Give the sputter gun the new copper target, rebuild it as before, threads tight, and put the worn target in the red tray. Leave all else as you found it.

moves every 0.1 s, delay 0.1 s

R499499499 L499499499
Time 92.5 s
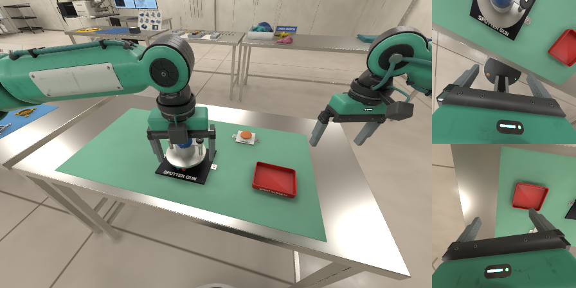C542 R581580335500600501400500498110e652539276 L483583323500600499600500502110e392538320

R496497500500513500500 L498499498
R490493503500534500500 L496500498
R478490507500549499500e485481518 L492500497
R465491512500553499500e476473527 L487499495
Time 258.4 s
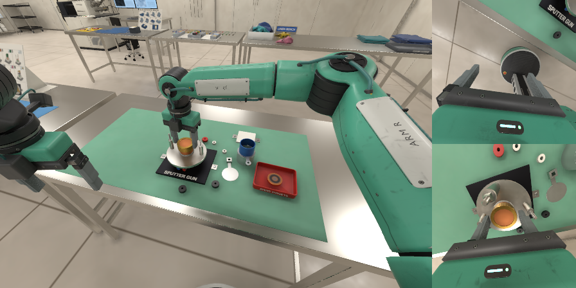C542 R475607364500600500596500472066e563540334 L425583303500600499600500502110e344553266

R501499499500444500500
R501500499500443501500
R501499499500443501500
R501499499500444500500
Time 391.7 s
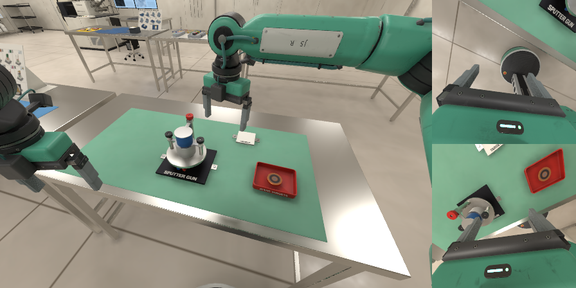C542 R508577356500600500581500441110e596525323 L425583303500600499600500502110e344553266

hold
hold
hold
hold
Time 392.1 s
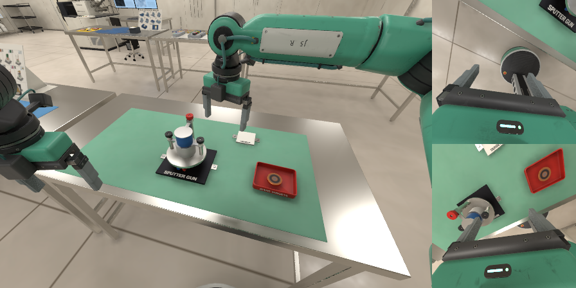C542 R508577356500600500581500441110e596525323 L425583303500600499600500502110e344553266

done
